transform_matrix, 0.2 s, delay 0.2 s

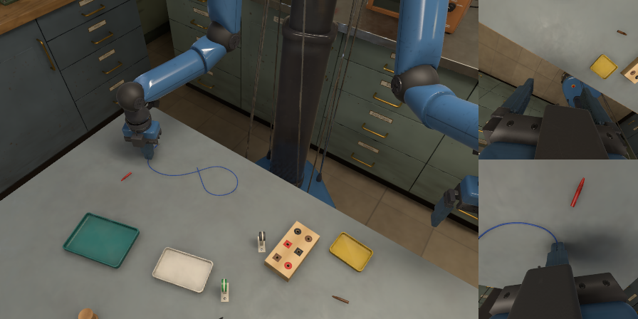R 364 -384 12, 0 0 -100, 15 -99 0, 0. L 493 415 193, 0 0 -100, 0 -100 0, 94. Base. Camera 965 81 826, -62 -18 -77, -28 96 0
right matrix: 0.989 0.151 0.000 0.364 0.151 -0.989 0.001 -0.384 0.000 -0.001 -1.000 0.012; gripper: 0.000
left matrix: 1.000 0.000 0.000 0.493 0.000 -1.000 0.000 0.415 0.000 0.000 -1.000 0.193; gripper: 0.094
base: 0.000 0.000 0.000

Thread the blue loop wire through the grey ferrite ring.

right matrix: 0.988 0.151 0.032 0.370 0.151 -0.988 -0.017 -0.382 0.029 0.022 -0.999 0.031
left matrix: 1.000 0.000 0.000 0.494 0.000 -1.000 0.000 0.414 0.000 0.000 -1.000 0.193
